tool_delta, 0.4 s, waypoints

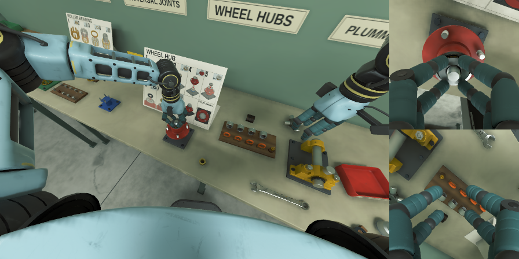R 326 314 207, 0 100 0, -94 0 -33, 27, tips 18 -22 131, 19 22 131, -19 22 131, -19 -22 131. L -80 449 339, 0 100 0, 98 0 -17, 11, tips 20 12 131, 19 -15 132, -19 -14 132, -19 13 131. Base. Head 6 57. Camera 572, 0 84 55, 100 0 0

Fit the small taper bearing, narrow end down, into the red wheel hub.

R500500500500500500499t500500501i500500500m500501500r500500500 L501500505500500500489t499488495i500520490m500520490r500481491 B500500500
